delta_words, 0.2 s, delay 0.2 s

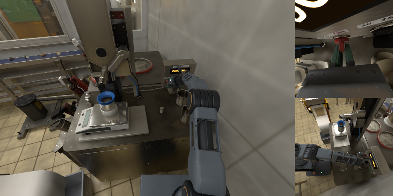R 166 568 734, -40 74 54, 91 39 15, 11. Base. Camera 701, 0 69 72, 100 0 0

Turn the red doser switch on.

R right 1 up 2 away 1 tipnear 3 tipleft 20 close 4 B500500500
